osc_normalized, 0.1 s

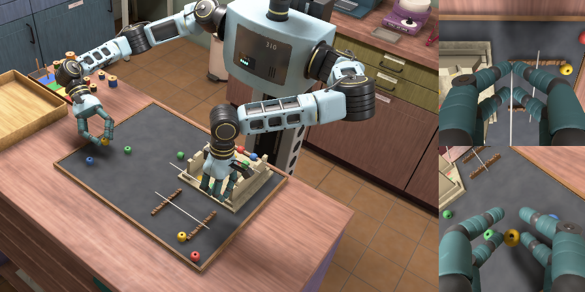R 568 -232 76, 21 82 -54, 82 -45 -36, 16, tips 19 -16 131, 19 16 130, -19 18 132, -19 -18 132. L 534 169 104, 5 5 -100, 100 0 5, 0, tips 19 8 130, 19 -8 131, -19 -8 131, -19 8 131. Base. Camera 1174 576 949, -62 -41 -67, -61 79 8

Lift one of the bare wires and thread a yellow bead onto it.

[-0.008, 0.063, 0.019, 0.063, 0.111, -0.110, 0.71, 0.000, 0.000, 0.000, 0.000, 0.000, 0.000, 0.000, 0.000, 0.000, 0.000, 0.000, 0.000, -0.022, 0.005, 0.049, -0.005, 0.018, 0.001, 1.00, 0.000, 0.000, 0.000, 0.000, 0.000, 0.000, 0.000, 0.000, 0.000, 0.000, 0.000, 0.000, 0.000, 0.000, 0.000]
